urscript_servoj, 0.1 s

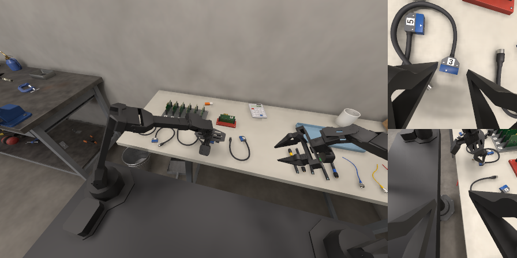R joints 29 -20 122 46 62 94, 270 -204 205, -2 71 -70, 99 12 9, 54. L joints 55 30 84 153 -49 65, 424 66 38, 46 -7 -89, -8 -100 3, 48. Camera -128 21 659, 69 18 -71, 26 -97 0
servoj([0.5146, -0.3524, 2.1371, 0.7968, 1.0742, 1.6327]) # right
rq_move(46) # right
servoj([0.9643, 0.5207, 1.4693, 2.6784, -0.8606, 1.1414]) # left
rq_move(69) # left

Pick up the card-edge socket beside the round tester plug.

servoj([0.9643, 0.5234, 1.4693, 2.6782, -0.8572, 1.1440]) # left
